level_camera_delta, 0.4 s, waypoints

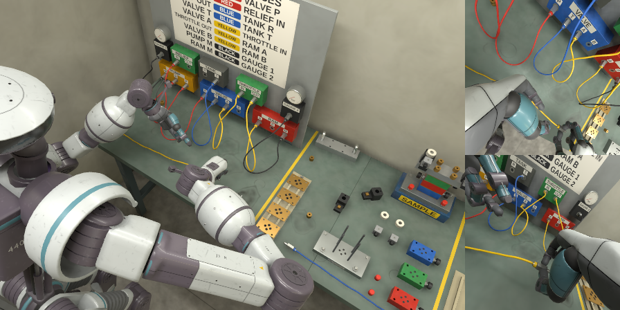R -42 1188 765, 8 98 16, 62 -18 77, 1, tips 24 42 133, 27 72 136, 9 55 80. L -158 1103 877, 66 40 -63, 5 -86 -50, 16, tips 21 -33 153, 23 -83 155, 9 -54 93. Base. Camera 2067, 1 80 59, 100 -2 0

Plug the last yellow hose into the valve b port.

R494482520515476493499t501510496i502490494m500500500 L501500500t500500500i500500500m500500500 B500500500
